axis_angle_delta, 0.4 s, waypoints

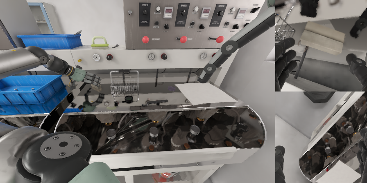R 338 8 284, 0 0 -100, 0 100 0, 126, tips 0 -75 145, 23 74 147, 0 74 147, -23 74 147. L 360 696 44, 70 5 -72, -29 93 -22, 88, tips 0 54 145, 23 -52 147, 0 -52 147, -23 -52 147. Camera 119 64 349, 63 56 -54, 67 -75 0

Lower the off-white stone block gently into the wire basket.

right position: -0.1 -0.1 0.0; rotation: 0.72 -0.69 -0.02 0.1
left position: 0.7 0.1 -1.6; rotation: 0.48 -0.44 -0.76 0.2; gripper: 8.2; thumb: 0.0 -0.7 0.0; index: 0.0 0.3 0.0; middle: 0.0 0.2 0.0; ring: 0.0 0.3 0.0
